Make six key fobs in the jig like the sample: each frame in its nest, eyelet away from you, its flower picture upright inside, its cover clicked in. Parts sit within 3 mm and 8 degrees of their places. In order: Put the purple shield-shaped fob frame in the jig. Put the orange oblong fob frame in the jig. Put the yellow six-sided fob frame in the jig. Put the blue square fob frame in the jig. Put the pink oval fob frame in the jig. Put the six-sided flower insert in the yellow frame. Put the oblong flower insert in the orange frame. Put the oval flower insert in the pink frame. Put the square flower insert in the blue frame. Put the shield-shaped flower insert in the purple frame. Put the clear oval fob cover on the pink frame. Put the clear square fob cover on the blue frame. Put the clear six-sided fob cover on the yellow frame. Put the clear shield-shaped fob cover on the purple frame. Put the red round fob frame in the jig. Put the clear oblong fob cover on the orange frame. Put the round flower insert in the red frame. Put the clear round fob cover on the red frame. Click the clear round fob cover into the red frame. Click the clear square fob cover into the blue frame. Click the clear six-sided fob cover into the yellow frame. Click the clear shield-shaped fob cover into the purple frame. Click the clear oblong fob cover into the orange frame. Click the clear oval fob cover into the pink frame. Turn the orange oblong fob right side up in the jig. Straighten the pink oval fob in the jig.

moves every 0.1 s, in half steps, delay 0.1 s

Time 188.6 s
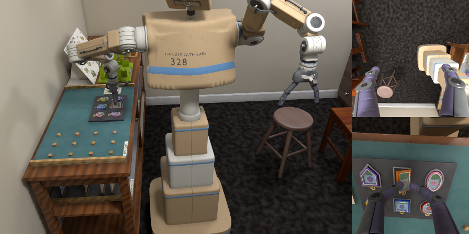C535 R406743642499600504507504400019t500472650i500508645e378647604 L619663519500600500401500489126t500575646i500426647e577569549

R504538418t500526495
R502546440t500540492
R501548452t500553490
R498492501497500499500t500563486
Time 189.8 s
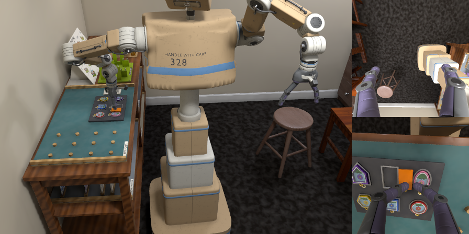C535 R407742635499600508507508401015t500485646i500516647e375644597 L619663518500600500401500489126t500575646i500426647e577569549

R519464544491500500500t500462500i500539500
R528470560488500499500t500462499i500541499
R530478565488500499500t500469499i500533499
R527486556491500500500
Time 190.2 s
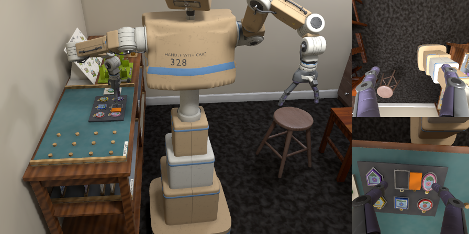C535 R411736644500600502507502400105t500438647i500560648e378645605 L619663518500600500401500489126t500575646i500426647e577569549

R520490542494500501500
R512494527496500500500t500498500
hold
hold
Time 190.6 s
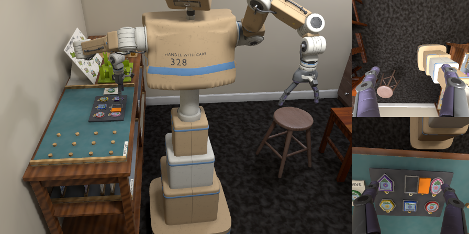C535 R414734652500600498507498400126t500425646i500574647e383646616 L619663518500600500401500489126t500575646i500426647e577569549

hold
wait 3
R502500504
hold
hold
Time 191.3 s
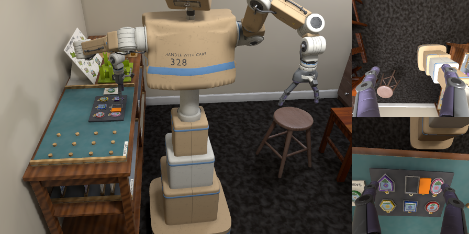C535 R414735652500600498507498400126t500425646i500574647e383647616 L619663518500600500401500489126t500575646i500426647e577569549

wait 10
Rt500504500i500487501
Rt500515504i500474503
Rt500536508i500452504
Rt500537506i500448498
Rt500536503
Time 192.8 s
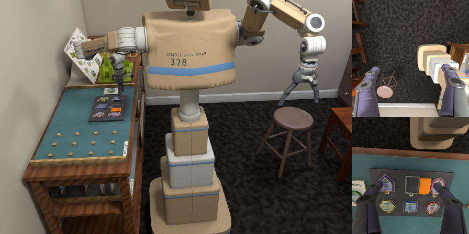C535 R414735652500600498507498400095t500440650i500551650e383647616 L619663518500600500401500489126t500575646i500426647e577569549

Rt500523499
Rt500517497i500492498
Rt500513495
Rt500511494
